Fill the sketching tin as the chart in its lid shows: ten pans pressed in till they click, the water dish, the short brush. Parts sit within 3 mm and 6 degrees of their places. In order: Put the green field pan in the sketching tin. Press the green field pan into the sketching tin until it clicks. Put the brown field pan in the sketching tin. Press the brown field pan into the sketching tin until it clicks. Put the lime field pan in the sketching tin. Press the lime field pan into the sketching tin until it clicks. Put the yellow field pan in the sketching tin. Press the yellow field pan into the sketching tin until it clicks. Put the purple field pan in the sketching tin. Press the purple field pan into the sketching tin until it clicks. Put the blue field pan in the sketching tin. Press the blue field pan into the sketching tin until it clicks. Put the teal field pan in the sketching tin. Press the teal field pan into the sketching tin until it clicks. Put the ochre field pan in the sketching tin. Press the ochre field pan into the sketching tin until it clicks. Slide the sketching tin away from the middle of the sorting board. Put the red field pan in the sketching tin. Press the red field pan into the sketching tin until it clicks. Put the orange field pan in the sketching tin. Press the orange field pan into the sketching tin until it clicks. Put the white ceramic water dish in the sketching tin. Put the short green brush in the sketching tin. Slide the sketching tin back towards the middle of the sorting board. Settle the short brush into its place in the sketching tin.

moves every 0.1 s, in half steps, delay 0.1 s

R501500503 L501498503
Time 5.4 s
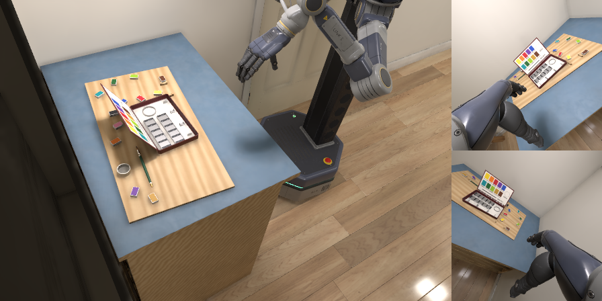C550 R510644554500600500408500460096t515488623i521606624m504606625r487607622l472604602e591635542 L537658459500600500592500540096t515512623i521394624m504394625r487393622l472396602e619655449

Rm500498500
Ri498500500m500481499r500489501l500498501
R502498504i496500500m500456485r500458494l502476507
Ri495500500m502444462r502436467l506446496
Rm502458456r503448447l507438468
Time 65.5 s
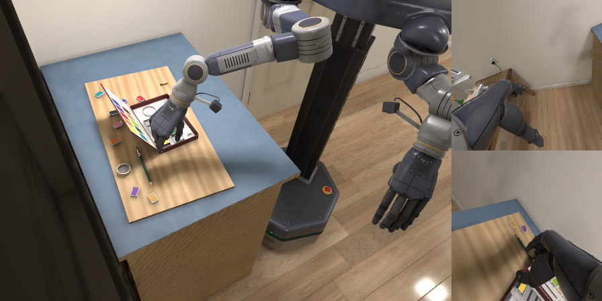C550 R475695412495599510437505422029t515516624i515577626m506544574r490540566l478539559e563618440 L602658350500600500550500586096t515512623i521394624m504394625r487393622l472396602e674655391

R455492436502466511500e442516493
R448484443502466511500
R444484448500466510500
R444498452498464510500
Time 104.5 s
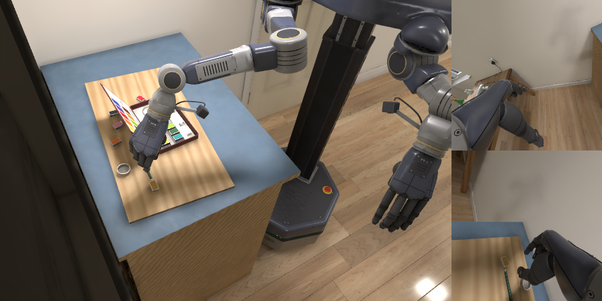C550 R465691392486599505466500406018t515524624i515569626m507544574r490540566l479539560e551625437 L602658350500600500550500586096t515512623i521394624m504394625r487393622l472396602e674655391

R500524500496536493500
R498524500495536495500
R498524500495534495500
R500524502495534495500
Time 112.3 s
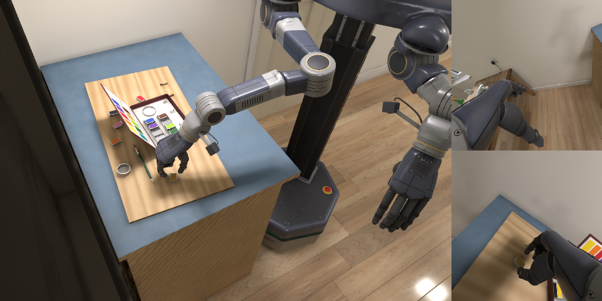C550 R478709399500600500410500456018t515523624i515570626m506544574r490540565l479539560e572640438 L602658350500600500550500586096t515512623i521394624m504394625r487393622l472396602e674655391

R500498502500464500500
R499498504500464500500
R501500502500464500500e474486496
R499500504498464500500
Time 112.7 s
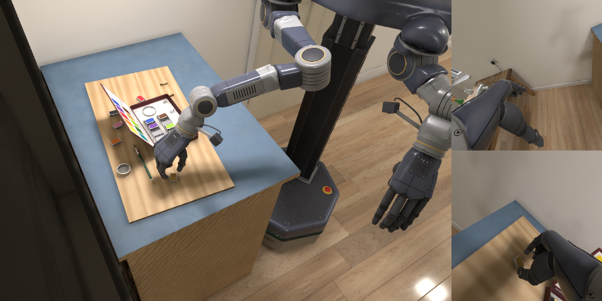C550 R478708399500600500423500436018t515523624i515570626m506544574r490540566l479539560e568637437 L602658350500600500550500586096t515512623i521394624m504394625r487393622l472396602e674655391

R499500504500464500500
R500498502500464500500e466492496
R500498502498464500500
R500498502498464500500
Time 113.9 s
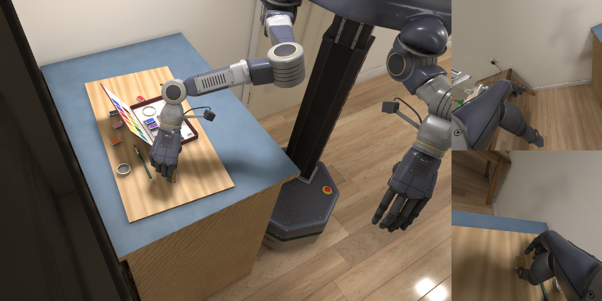C550 R478708399500600500484500401018t515523624i515570626m506544574r490540566l479539560e551635436 L602658350500600500550500586096t515512623i521394624m504394625r487393622l472396602e674655391

R500502502498488500500t500495500i500505500
R500504502500478500500
R499508504500474498500
R501510504500474498500
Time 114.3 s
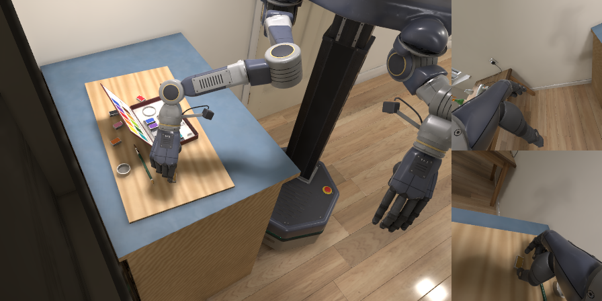C550 R478709399500600500492500400023t515520624i515573626m506544574r490540566l479539560e549636436 L602658350500600500550500586096t515512623i521394624m504394625r487393622l472396602e674655391

R501516504500484500500e481510502
R501520502e485508501
R500518502
R500512502
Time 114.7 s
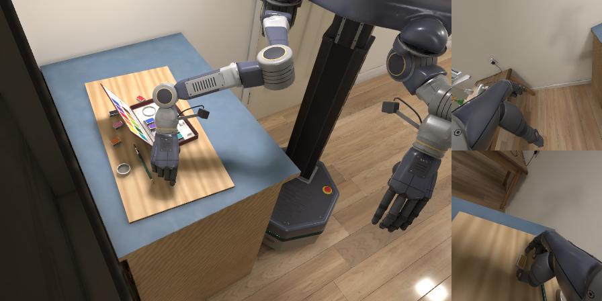C550 R478712399500600500505500400026t515519624i515575626m506544574r490540566l479539560e545638437 L602658350500600500550500586096t515512623i521394624m504394625r487393622l472396602e674656391

hold
hold
Rt500505500i500494500
Rt500506500
Rt500506500i500493499
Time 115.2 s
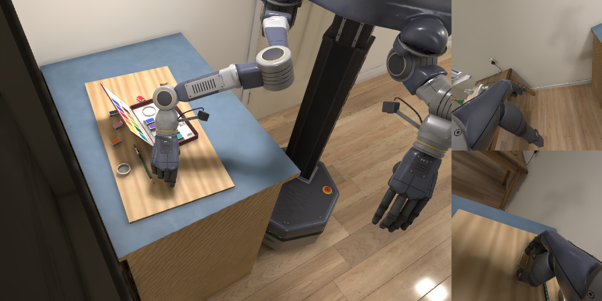C550 R478714399500600500504500400025t515519624i515574626m506544574r490540566l479539560e544638437 L602658350500600500550500586096t515512623i521394624m504394625r487393622l472396602e674655391

Rt500505500i500492499
Rt500504500i500493499
Rt500504500i500495500
Rt500504499i501495499
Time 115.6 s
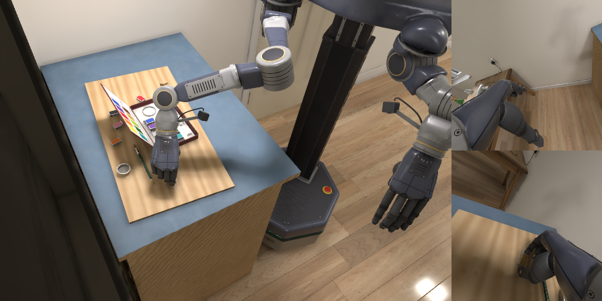C550 R478714399500600500504500400015t515526625i515568626m506544574r490540566l479539560e544638437 L602658350500600500550500586096t515512623i521394624m504394625r487393622l472396602e674655391

Rt501511497i502488497m500500497r500500498l500500498
Rt501518495i503481494r500500497l501500497
Rt502519494i503481493m500500497
R499498504t502520494i503479493m500500497r500500497l501501497
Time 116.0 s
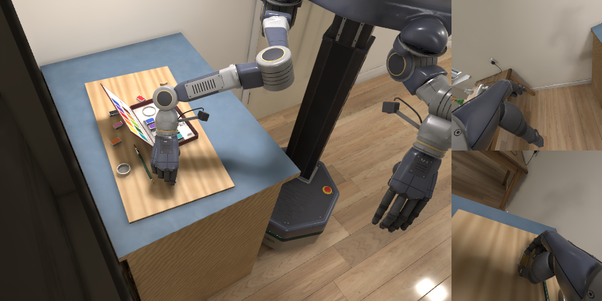C550 R478714399500600500504500400013t515527624i515567625m506544571r490540563l479539558e544638437 L602658350500600500550500586096t515512623i521394624m504394625r487393622l472396602e674655391

R501484506i503480494m500500497r500500497
R499466512498502500500m500500497l501500498
R498452534498512500500m500500497r500500497l500500498
R496448559500520500500e520464501
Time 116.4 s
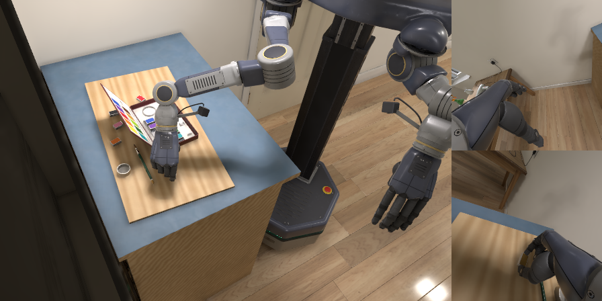C550 R478709401500600499502499400013t515527624i515566625m507544568r490540560l479540555e545637437 L602658350500600500550500586096t515512623i521394624m504394625r487393622l472396602e674655391

R498454571500528500500m500500497r500501497l500500498e524464502
R494462577500534500500e526470502
R494470579502536499500m500500497l500501498e520478503
R494472579502536499500e516478504
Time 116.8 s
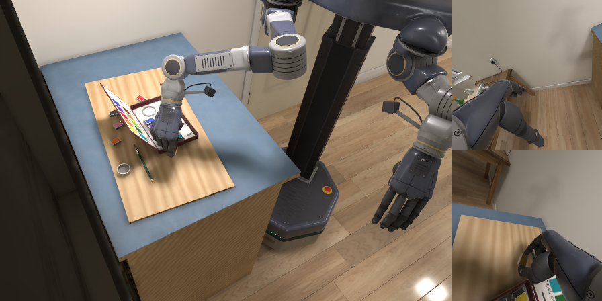C550 R477700417500600499479499402013t515527624i515566625m507544565r491541557l479540553e551629437 L602658350500600500550500586096t515512623i521394624m504394625r487393622l472396602e674655391

R488466575500538500500m500501498r499501499e511478505
R481458572500538500500e505478505
R480456569500536500500r499501499l500501499e501476506
R479458571502536500500e501476506
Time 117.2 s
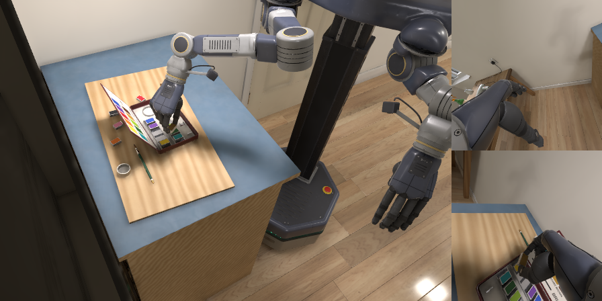C550 R474692433500600499453499412014t515527624i515566625m507545563r490542557l478541552e554624438 L602658350500600500550500586096t515512623i521394624m504394625r487393622l472396602e674655391

R478470575502536499500
R476486575500536498500
R479520565500536500500
R483550554502536500500e489530493
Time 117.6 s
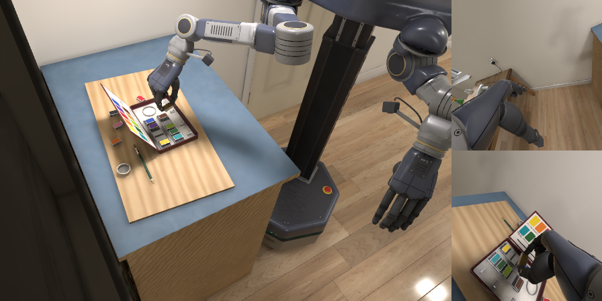C550 R469687448500600499430500428014t515527624i515566625m507545563r490542556l478542551e552620439 L602658350500600500550500586096t515512623i521394624m504394625r487393622l472396602e674655391

R489570537502530500500e492538492
R495576521500522500500e498546489
R497562512500514500500e500540492
R499542506e495528497
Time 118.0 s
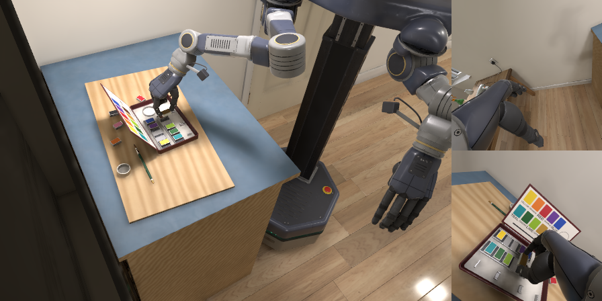C550 R467703455501600500417501444014t515527624i515566625m507545563r490542556l478542551e550628437 L602658350500600500550500586096t515512623i521394624m504394625r487393622l472396602e674656391

R501526502
R501516502
hold
R500502502
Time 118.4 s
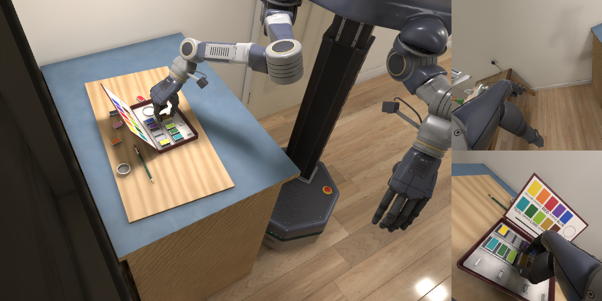C550 R467708455501600500416500445014t515527624i515566625m507545563r490542556l478542551e549633436 L602658350500600500550500586096t515512623i521394624m504394625r487393622l472396602e674655391

hold
hold
R500504502500504500500
R499510504500506500500
R500512502500504500500
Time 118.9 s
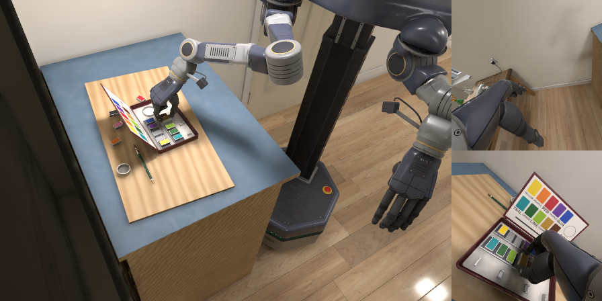C550 R467708455501600500416500446014t515527624i515566625m507545563r490542556l478542551e550633436 L602658350500600500550500586096t515512623i521394624m504394625r487393622l472396602e674655391

R500512502
R501512502
R501510502
R500504502
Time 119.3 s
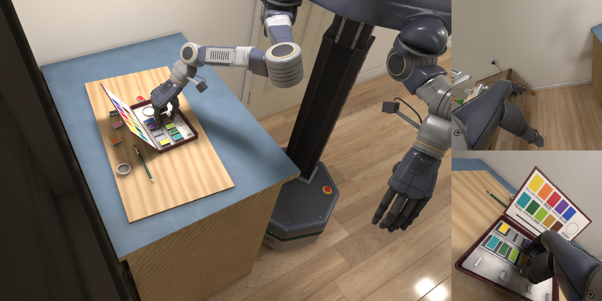C550 R467711455501600500415501448014t515527624i515566625m507545563r490542556l478542551e550636436 L602658350500600500550500586096t515512623i521394624m504394625r487393622l472396602e674655391

R500502502
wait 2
R500500502t501510498i501490498
R500498502t501500500i500499500
R500496502t500498500i500501500
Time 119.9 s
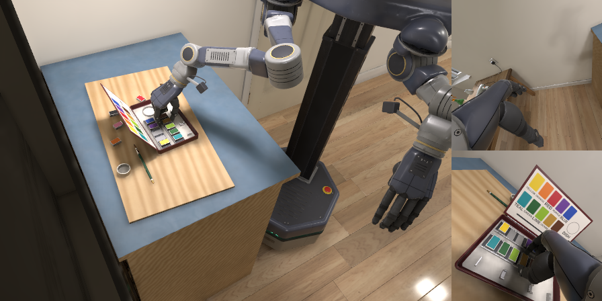C550 R467711455501600500415500448014t515527624i515567626m507545563r490542556l478542551e550636436 L602658350500600500550500586096t515512623i521394624m504394625r487393622l472396602e674655391

R500490502t500497500i500502500
R500482502t499497500i500504500e502484500
R501476504t500496500i500505500m500499503r500499502l500499501e500478502
R510482511500500498500t500497500m500499507r501497503l501497503
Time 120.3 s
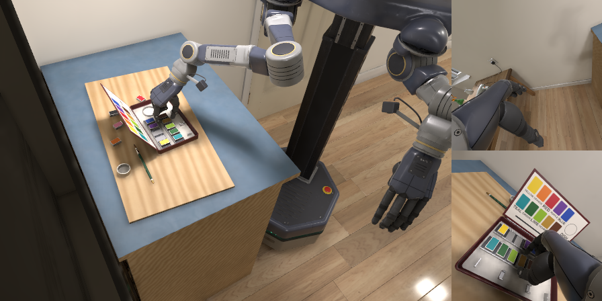C550 R467709455501600500415500448019t515523624i515570626m507545563r490542556l478542551e550634436 L602658350500600500550500586096t515512623i521394624m504394625r487393622l472396602e674655391

R519492517503500495500i500502500m500498507r500499506l501498505
R521498517506500493500m500499507r500499504
R519502515506500493500m500500505r500500503l500500502
R514508511503500495500r500500502l500500502
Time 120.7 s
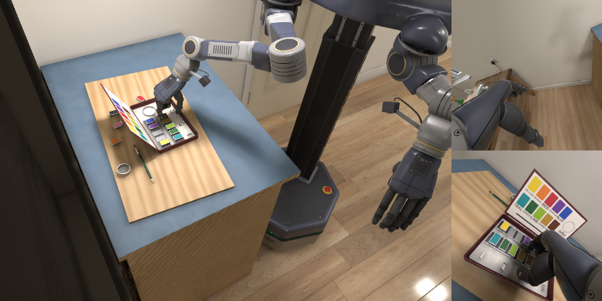C550 R471707458504600503415505448022t515521624i515573626m507543571r490540562l479539556e551631436 L602658350500600500550500586096t515512623i521394624m504394625r487393622l472396602e674655391

R505512505m500501502r500500502
R499516504r500500502
R500520502r500500502l501500502
R501526502500500498500r500500502e492508500
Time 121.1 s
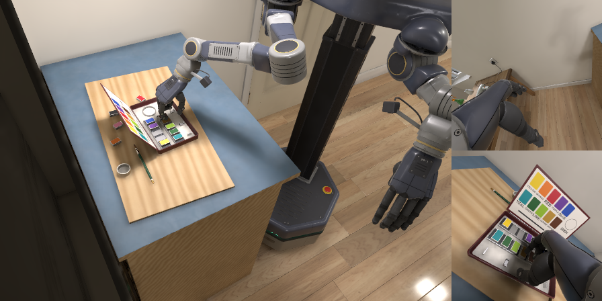C550 R472709459505600503415506448022t515521624i515571625m507544574r490540564l478539557e551632436 L602658350500600500550500586096t515512623i521394624m504394625r487393622l472396602e674655391

R503528505r500500502e492506500
R503520505i500504501l500500501e500506498
R505510505e504502499
R503498505i500505501e502492500
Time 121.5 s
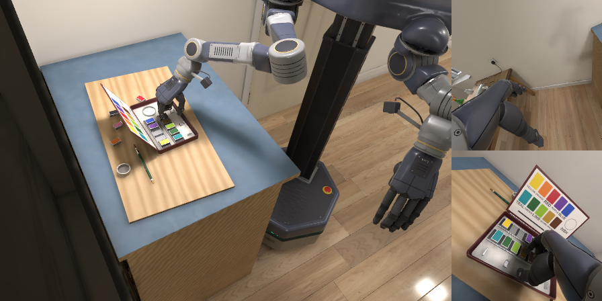C550 R472709459504600502415505448021t515521624i515570624m507544574r490540566l479539559e551633436 L602658350500600500550500586096t515512623i521394624m504394625r487393622l472396602e674655391

R503488505i499505501
R501486502i499504501
R501492502i500499500
hold
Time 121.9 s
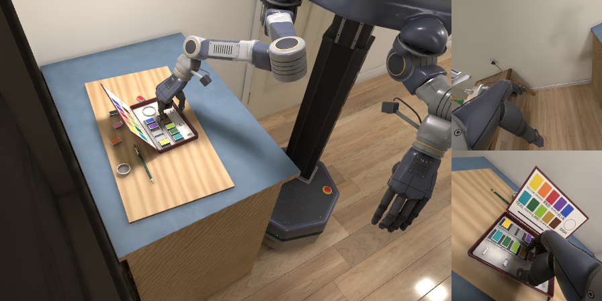C550 R472707459506600504415507448024t515521624i515576626m507544574r490540566l479539559e551631437 L602658350500600500551500586096t515512623i521394624m504394625r487393622l472396602e674655391

hold
hold
Ri500499500
R500500502
R498500501
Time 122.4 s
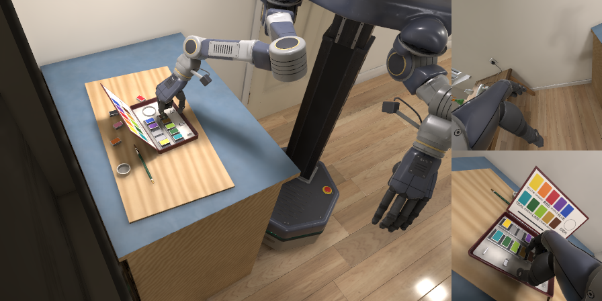C550 R472707459506600504415507448023t515521624i515573625m507544574r490540566l479539559e551631437 L602658350500600500550500586096t515512623i521394624m504394625r487393622l472396602e674655391

hold
hold
hold
R489490514t500496500i500504500
R471480526
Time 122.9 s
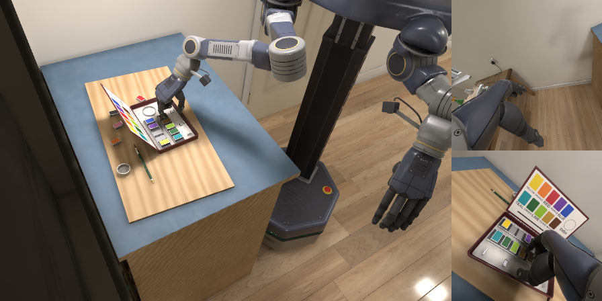C550 R472707459506600504415507448023t515521624i515573625m507544574r490540566l479539559e551631437 L602658350500600500550500586096t515512623i521394624m504394625r487393622l472396602e674655391

R451478542498500501500e435496507
R436480553497498503500e414496515
R425490556497496505500e405506521
R421500555496496507500e403516528
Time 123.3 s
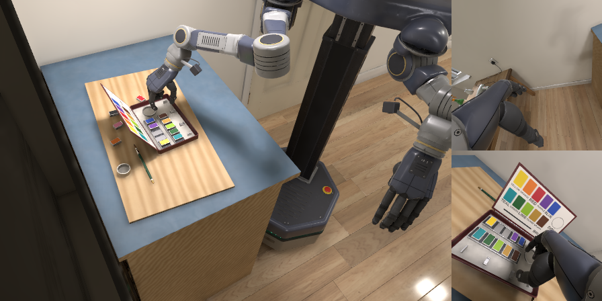C550 R462703467505600503415506447028t515517624i515577625m507544574r490540566l479539559e538630438 L602658350500600500550500586096t515512623i521394624m504394625r487393622l472396602e674656391

R429510547496498507500e417520530
R444514538497498505500e436520526
R463512526e456518520
R477510517e474510512
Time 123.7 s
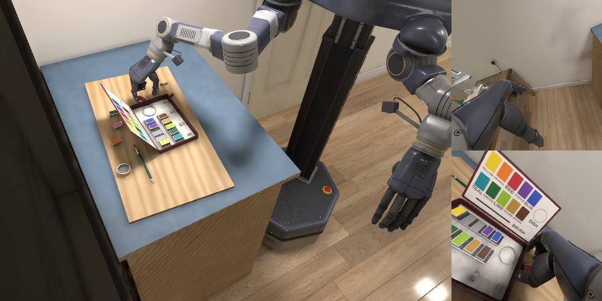C550 R446705477501600500416501445028t515517624i515577625m507544574r490540566l479539559e520633444 L602658351500600500550500586096t515512623i521394624m504394625r487393622l472396602e674655391

R488508509
R492506506
R498504501
hold
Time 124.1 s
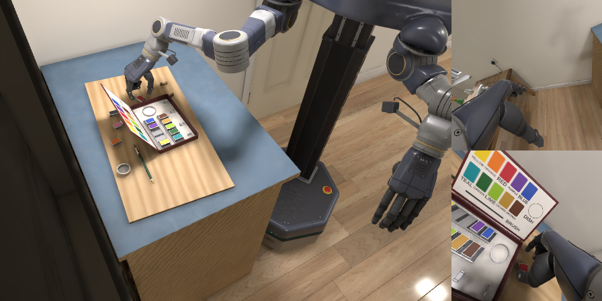C550 R443707479500600500416500445028t515517624i515577625m507544574r490540566l479539559e515635447 L602658350500600500550500586096t515512623i521394624m504394625r487393622l472396602e674655391

hold
R501498502
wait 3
R502498500
hold
R501498502
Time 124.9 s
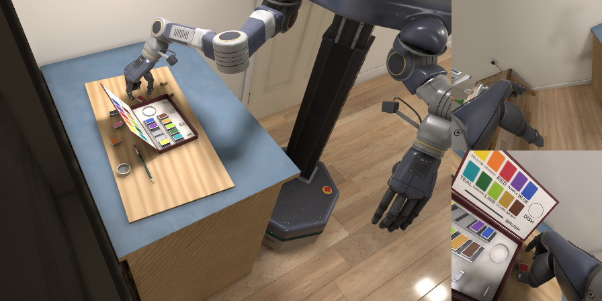C550 R443707479500600500416500445028t515517624i515577625m507544574r490540566l479539559e516635446 L602658350500600500550500586096t515512623i521394624m504394625r487393622l472396602e674655391

hold
hold
R501506502
R501512502
R501520502
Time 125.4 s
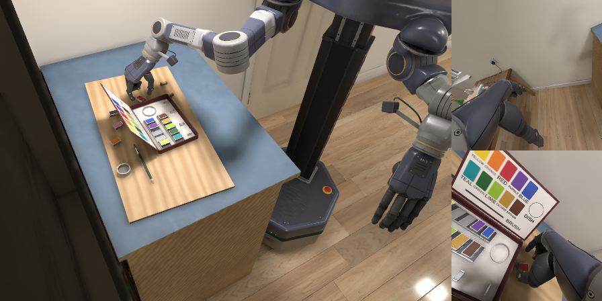C550 R443708479500600500416500445028t515517624i515577625m507544574r490540566l479539559e515636447 L602658350500600500550500586096t515512623i521394624m504394625r487393622l472396602e674655391

R501524502
R501520502
R502512500
R506506493
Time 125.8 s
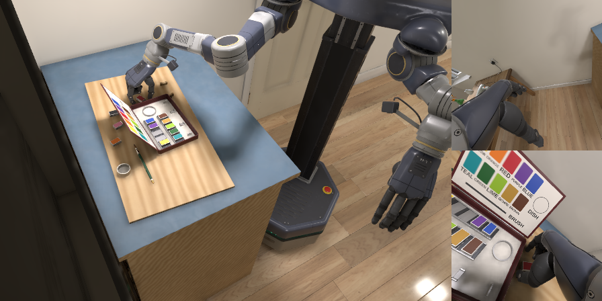C550 R443712479500600500416500445028t515517624i515577625m507544574r490540566l479539559e515639447 L602658350500600500550500586096t515512623i521394624m504394625r487393622l472396602e674655391

R510502486
R515498481e521494489
R518498475e526488486
R522498468498500500500
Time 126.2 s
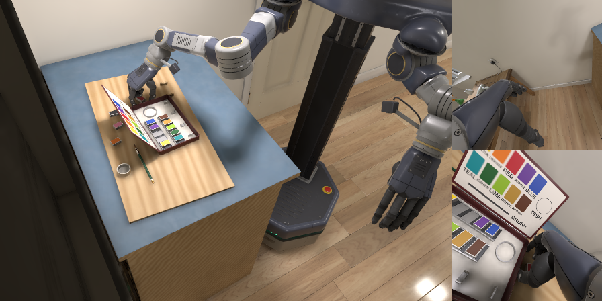C550 R445713476500600500416500445028t514517624i515577625m507544574r490540566l479539559e518639445 L602658351500600500550500586096t515512623i521394624m504394625r487393622l472396602e674655391

R527498463
R530500460
R531498454500500500500
R531498454e551490483
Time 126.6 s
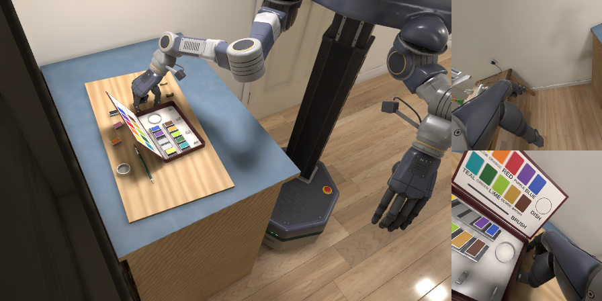C550 R450713468500600500416500445029t514517624i515577625m507544574r490540566l479539559e525637441 L602658351500600500550500586096t515512623i521394624m504394625r487393622l472396602e674655391

R531498454t502499500e548488487
R531498454e550488487
R529498454e548488489
R529498455t502500500e545490492
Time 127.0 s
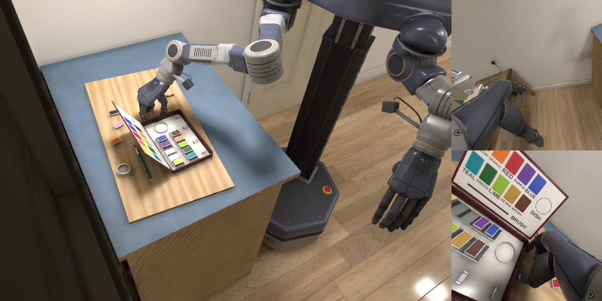C550 R457713458500600500416500446029t514517624i515577625m507544574r490540566l479539559e536635438 L602658350500600500550500586096t515512623i521394624m504394625r487393622l472396602e674655391

R531498456e549490493
R531498456e548490495
R531498454t503500500e548490497
R531498456e546490498
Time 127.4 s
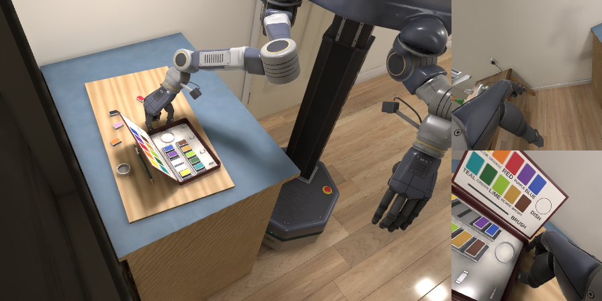C550 R463713448500600500416500446029t515517624i515577625m507544574r490540566l479539559e547633437 L602658350500600500550500586096t515512623i521394624m504394625r487393622l472396602e674656391

R529498455e543488500
R529498455i500499500e541488501
R529500457e536488502
R528498459
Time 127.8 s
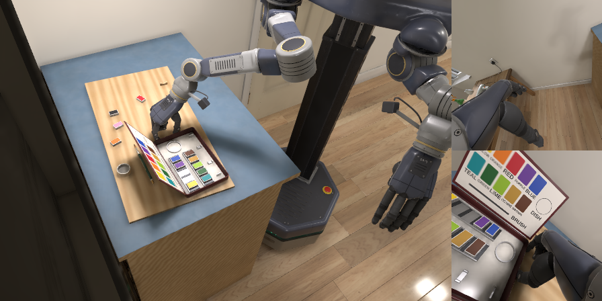C550 R470713438500600500416500446029t516516624i515577625m507544574r490540566l479539559e556630437 L602658350500600500550500586096t515512623i521394624m504394625r487393622l472396602e674655391

R525498465
R521500470
R516500475t501501501
R513498480i501500500
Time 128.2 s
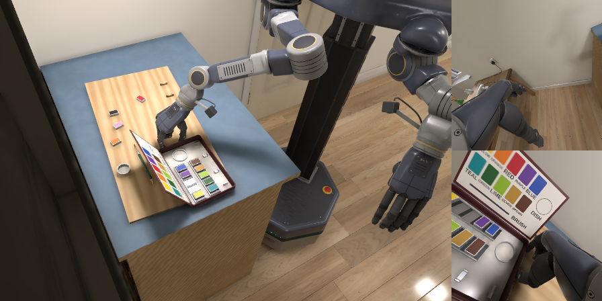C550 R475713430500600500416500446029t516516624i515576625m507544574r490540566l479539559e563629437 L602658350500600500550500586096t515512623i521394624m504394625r487393622l472396602e674655391

R510498486
R506500493
hold
Rt500500499
